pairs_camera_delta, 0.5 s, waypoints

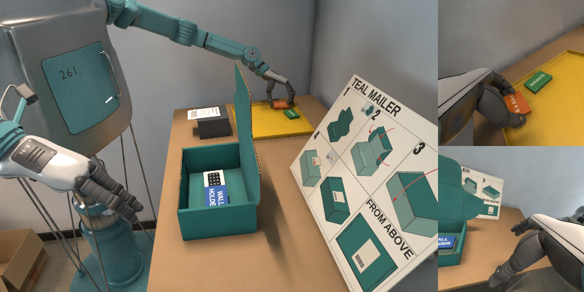R -169 81 437, 34 62 71, 85 13 -51, 96, tips 15 -12 123, 21 106 124, 4 106 125. L 249 -177 1188, 11 98 19, -99 9 10, 52, tips 15 -13 124, 21 -77 125, 4 -83 125. Base. Camera 512, -9 -85 -52

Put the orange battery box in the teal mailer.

R: position x=+0 y=+0 z=+0 thumb thumb_x=+0 thumb_y=+0 thumb_z=+0 index index_x=+0 index_y=+0 index_z=+0 middle middle_x=+0 middle_y=+0 middle_z=+0 | L: position x=-30 y=-6 z=-85 rotation rx=-4.4 ry=-6.9 rz=+7.5 grip=-15 thumb thumb_x=+0 thumb_y=-16 thumb_z=-2 index index_x=+0 index_y=+7 index_z=-1 middle middle_x=+0 middle_y=+11 middle_z=-2 | base forward=+0 left=+0 turn_left=+0.0
